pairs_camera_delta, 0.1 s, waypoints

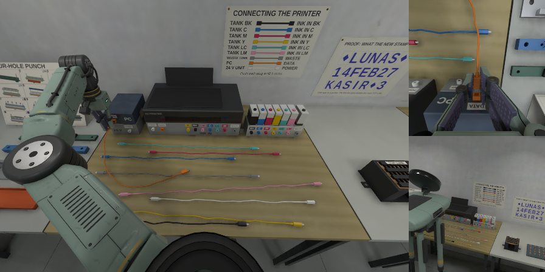R -407 -48 700, 0 71 71, -100 -1 1, 12. Base. Head 0 45. Camera 570, 0 -71 -71

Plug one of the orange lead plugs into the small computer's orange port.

position x=+0 y=+0 z=+0 rotation rx=+0.0 ry=+0.4 rz=+0.3 grip=-12 | base forward=+0 left=+0 turn_left=+0.0 | head pan=+0.5 tilt=-0.1
